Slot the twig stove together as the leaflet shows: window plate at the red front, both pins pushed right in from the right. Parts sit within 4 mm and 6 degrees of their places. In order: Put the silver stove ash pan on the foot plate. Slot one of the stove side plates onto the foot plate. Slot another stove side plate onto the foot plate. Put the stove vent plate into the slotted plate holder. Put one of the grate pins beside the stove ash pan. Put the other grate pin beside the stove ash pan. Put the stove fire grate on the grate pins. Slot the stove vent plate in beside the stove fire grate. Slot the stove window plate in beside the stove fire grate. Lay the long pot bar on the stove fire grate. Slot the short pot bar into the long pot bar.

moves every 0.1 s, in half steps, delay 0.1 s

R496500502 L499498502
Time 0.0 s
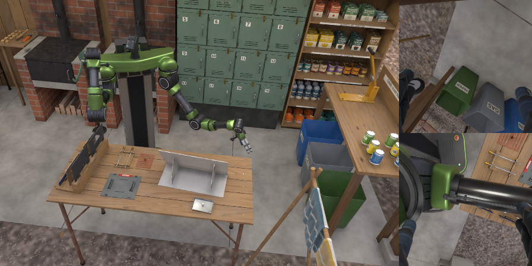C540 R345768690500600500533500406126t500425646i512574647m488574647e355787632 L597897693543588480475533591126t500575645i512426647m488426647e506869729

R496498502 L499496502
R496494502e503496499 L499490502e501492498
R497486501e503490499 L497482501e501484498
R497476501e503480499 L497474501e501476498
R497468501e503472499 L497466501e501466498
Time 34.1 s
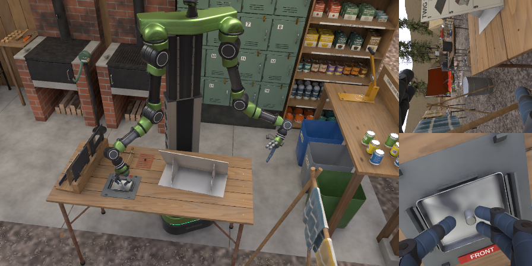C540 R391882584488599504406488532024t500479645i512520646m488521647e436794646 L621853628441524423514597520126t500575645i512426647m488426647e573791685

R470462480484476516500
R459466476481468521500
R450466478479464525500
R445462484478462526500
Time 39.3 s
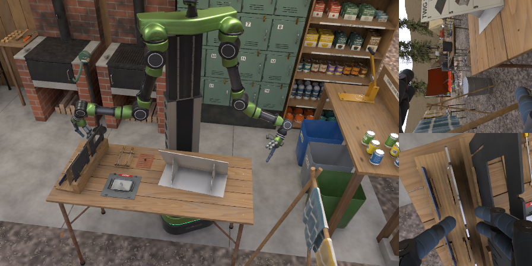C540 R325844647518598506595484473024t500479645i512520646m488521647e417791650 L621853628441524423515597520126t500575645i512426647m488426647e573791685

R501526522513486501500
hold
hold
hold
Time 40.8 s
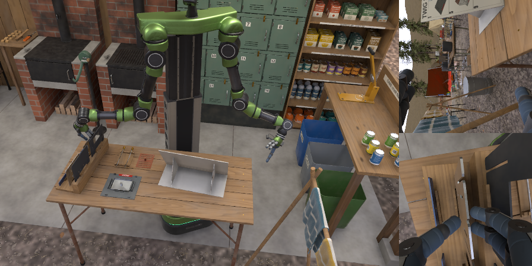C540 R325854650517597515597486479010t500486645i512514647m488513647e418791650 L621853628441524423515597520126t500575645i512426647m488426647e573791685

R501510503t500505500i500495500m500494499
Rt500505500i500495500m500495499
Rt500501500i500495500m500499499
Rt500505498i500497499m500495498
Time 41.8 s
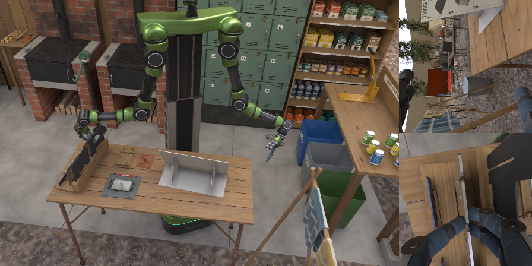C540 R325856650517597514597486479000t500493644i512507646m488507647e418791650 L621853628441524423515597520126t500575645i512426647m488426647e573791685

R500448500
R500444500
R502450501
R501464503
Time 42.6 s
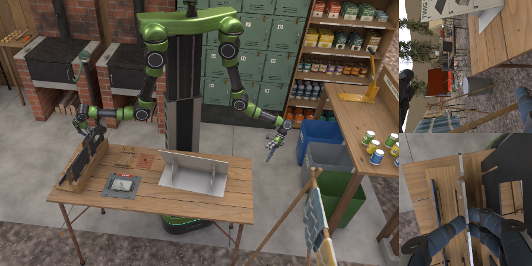C540 R325847650517597514597486479000t500493644i512507646m488507647e418791650 L621853628441524423515597520126t500575645i512426647m488426647e573791685

R500480500
R501460498
R502422492
R504392489
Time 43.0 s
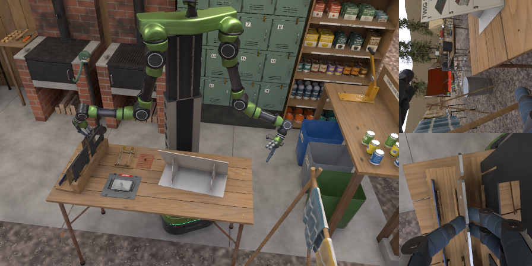C540 R325844650517598514597486479000t500493644i512507646m488507647e418791650 L621853628441524423515597520126t500575645i512426647m488426647e573791685

R507368481
R509356473
R513352461498498499500
R520352454
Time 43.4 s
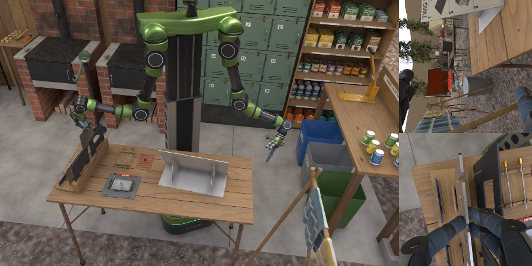C540 R326824647516598514597487479000t500493644i512507646m488507647e415790649 L621853628441524423515597520126t500575645i512426647m488426647e573791685

R530360446498496499500
R540368435
R562394425501496498500
R584424417501496498500
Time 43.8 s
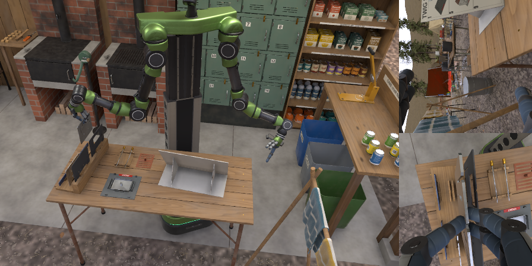C540 R330806640516598514597487481000t500493644i512507646m488507647e412789646 L621853628441524423515597520126t500575645i512426647m488426647e573791685

R602470416501496498500
R614510421
R617540427498496499500t500521488i500481490
R617558432
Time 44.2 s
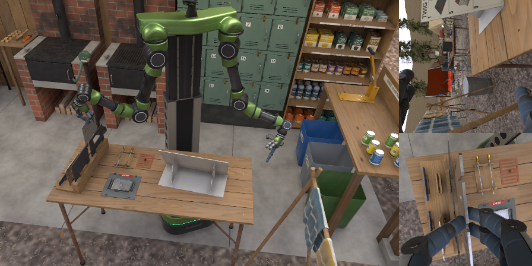C540 R343798626516598515598487483000t500493644i512507646m488507647e417790643 L621853628441524423515597520126t500575645i512426647m488426647e573791685

R613570434
R610576435500498500500
R608580434
R608580434501498498500
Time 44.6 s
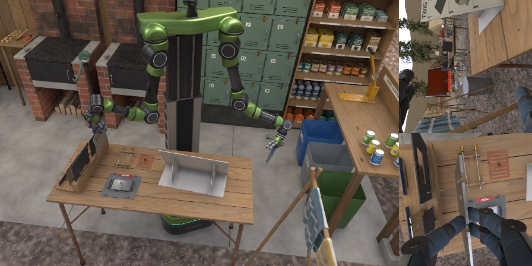C540 R361809615516598515598487484000t500493644i512507646m488507647e432794646 L621853628441524423515597520126t500575645i512426647m488426647e573791685

R605582432
R603582431498498499500
R602582430498498499500
R602584430
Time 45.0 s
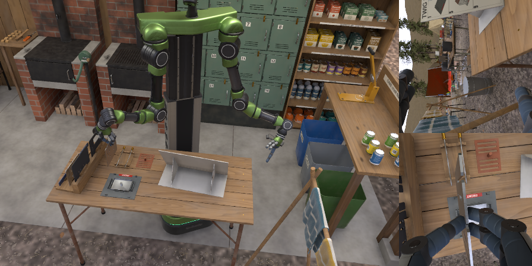C540 R377822604516597516598487485000t500493644i512507646m488507647e441795652 L621853628441524423515597520126t500575645i512426647m488426647e573791685

R600584429498498499500
R595586428498498499500
R590588430498498499500
R582590435
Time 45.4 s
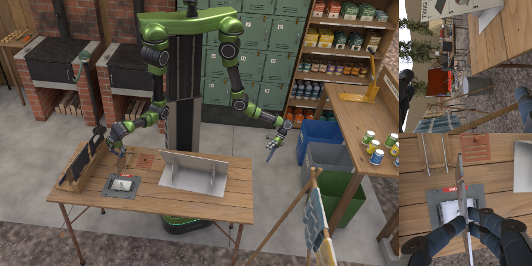C540 R393835593515598516598487486000t500493644i512507646m488507647e444794655 L621853628441524423515597520126t500575645i512426647m488426647e573791685

R564578447
R546560462
R525536477
hold
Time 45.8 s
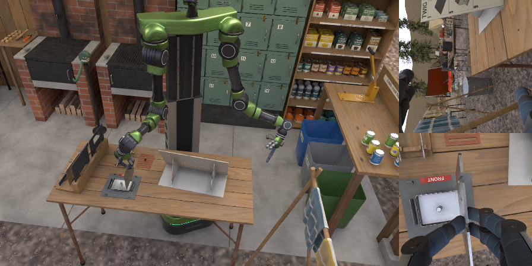C540 R405849583515598516598487487000t500493644i512507646m488507647e442795653 L621853628441524423514597520126t500575645i512426647m488426647e573791685

hold
hold
hold
R499506502499498497500
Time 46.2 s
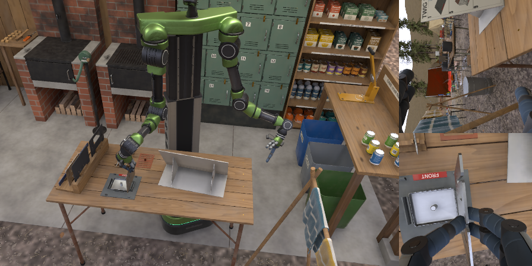C540 R406851582516598516598486487000t500493644i512507646m488507647e442795653 L621853628441524423514597520126t500575645i512426647m488426647e573791685

R500514504498498496500
R500524504496498495500t500520489i500480489m500478488
R500528504496498495500
R501526503
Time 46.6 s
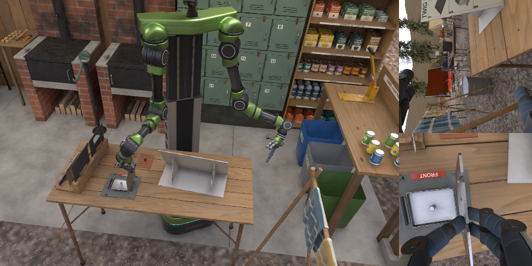C540 R406854583517597515598485488000t500493644i512507646m488507647e443795654 L621853628441524423514597520126t500575645i512426647m488426647e573791685

R501524503
R502520501499498502500
R503516502500500504500
R506508501500500507500
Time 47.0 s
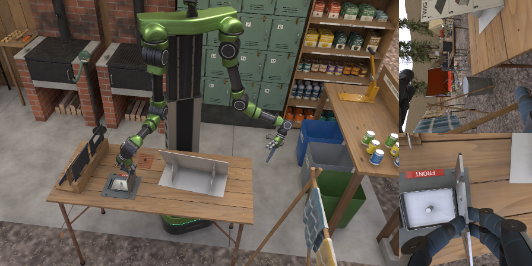C540 R406858583518597514598484489000t500493644i512507646m488507647e443795654 L621853628441524423514597520126t500575645i512426647m488426647e573791685

R509504501502500508500
R512500500501500510500
R512498500501500510500
R509498501501500510500
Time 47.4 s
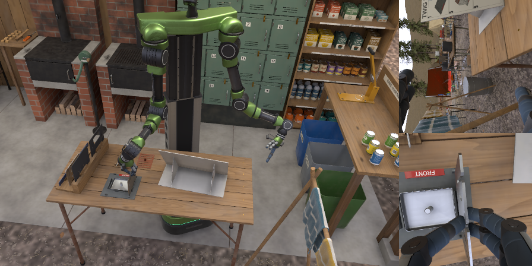C540 R407859583514598515599488489000t500493644i512507646m488507647e443795654 L621853628441524423514597520126t500575645i512426647m488426647e573791685

R509498501500500507500
hold
hold
hold
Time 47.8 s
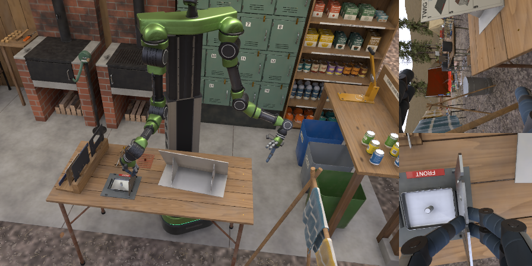C540 R409859582509598515599492489000t500493644i512507646m488507647e443795655 L621853628441524423514597520126t500575645i512426647m488426647e573791685

hold
R499500502t500516492i500485492m500484492
Rt500505498i500495498m500494498
Rt500499500i500501500m500501500
Rt500498500i500502500m500502500
Rt500497500i500503500m500503500
Rt500496500i500504500m500504500
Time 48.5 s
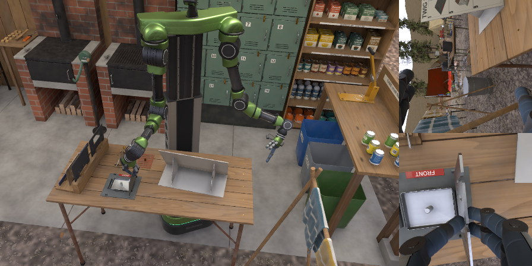C540 R409859582509598515599492489001t500490645i512509646m488509647e443794655 L621853628441524423514597520126t500575645i512426647m488426647e573791685

Rt500488500i500511500m500512500
Rt500490500
Rm500508499
Ri500503500
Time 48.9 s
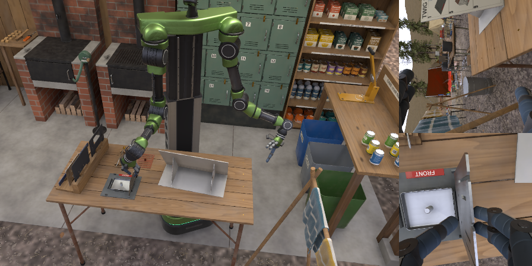C540 R409859582509598515599492489022t500480645i512519646m488519647e443795655 L621853628441524423514597520126t500575645i512426647m488426647e573791685

Rm500501500
hold
R499496502
R499486502
R500468500499500502500
R501442491497500501500
